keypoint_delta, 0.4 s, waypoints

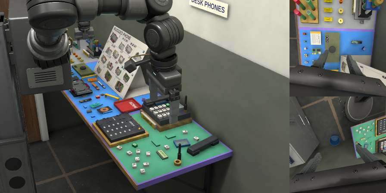R 47 474 870, 1 100 9, -40 -8 91, 110. L -355 730 2081, -7 97 24, 96 0 28, 58. Base. Camera 881, 0 45 89, 100 0 0

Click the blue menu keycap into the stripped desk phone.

R474609485527508566460475517 L500500499500500501500500501 B500500500
